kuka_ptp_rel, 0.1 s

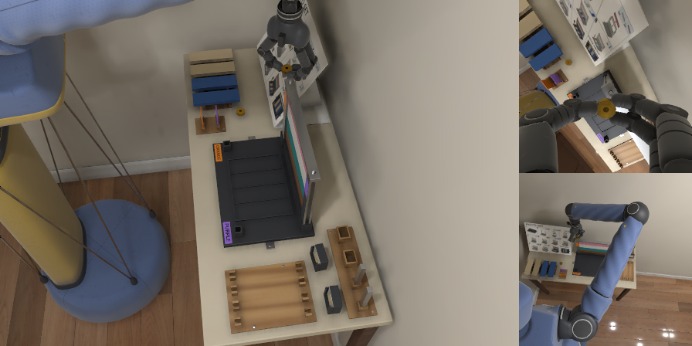R joints 118 28 -128 108 -59 16 -154, 746 -144 1181, 1 1 -100, 78 -63 0, 17, tips 0 -22 158, 15 17 160, -15 17 160. Torso joints 907. Base. Camera 455 -1075 2066, 13 57 -81, 97 -22 0

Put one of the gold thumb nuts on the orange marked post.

PTP_REL {A1 -0.61, A2 0.09, A3 -0.36, A4 -0.32, A5 0.29, A6 -0.40, A7 -1.01}
GRIP(2.0)
